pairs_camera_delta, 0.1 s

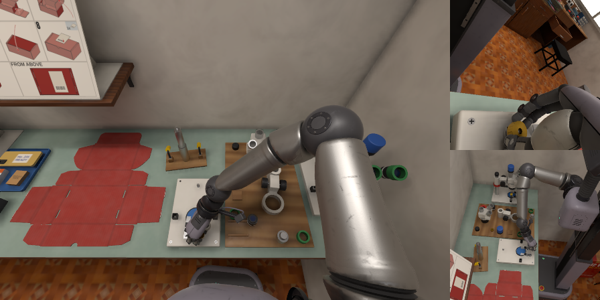R -74 268 593, 1 59 81, -70 58 -41, 15, tips 12 25 104, 20 51 105, 4 54 105, -8 34 49. Base. Camera 683, 0 -59 -81

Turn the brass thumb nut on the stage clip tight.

position x=-1 y=-1 z=+0 rotation rx=+0.0 ry=+19.8 rz=+28.2 grip=-14 thumb thumb_x=+1 thumb_y=+16 thumb_z=-5 index index_x=-1 index_y=-5 index_z=-2 middle middle_x=+0 middle_y=-8 middle_z=-3 ring ring_x=+0 ring_y=+1 ring_z=-2 | base forward=+0 left=+0 turn_left=+0.0
